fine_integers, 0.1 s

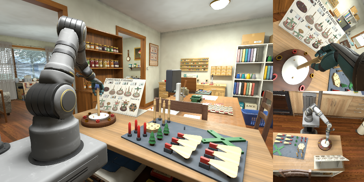R 473 284 1028, 1 -1 -100, 98 -18 1, 24, tips 13 21 104, 20 57 106, 6 58 106. Base. Camera -141 -425 1190, 82 54 -16, 55 -83 0
47306,28389,102817,23994,20099,84,2419,1284,2070,10447,1971,5737,10569,583,5761,10559,0,0,0

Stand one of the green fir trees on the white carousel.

47271,28275,105753,23995,20098,94,2453,1291,2047,10449,1968,5746,10572,580,5770,10556,2,-10,-4
